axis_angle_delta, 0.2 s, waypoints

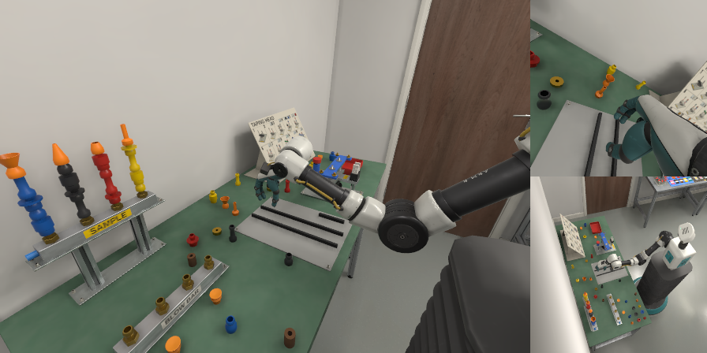R 615 -244 81, 0 1 -100, 94 -35 0, 44, tips 15 17 125, 24 76 125, 6 76 125, -10 40 67, -22 39 60. Base. Camera 294 363 510, 43 -79 -44, -88 -47 -1

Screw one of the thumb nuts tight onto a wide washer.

position: 0.4 0.0 -0.3; rotation: -0.11 0.99 0.00 0.4; gripper: 4.4; thumb: 0.0 0.0 0.1; index: 0.0 -0.1 0.0; middle: 0.0 0.0 0.0; ring: 0.0 0.0 0.0; little: 0.0 0.0 0.0
base: 3.3 0.7 4.8
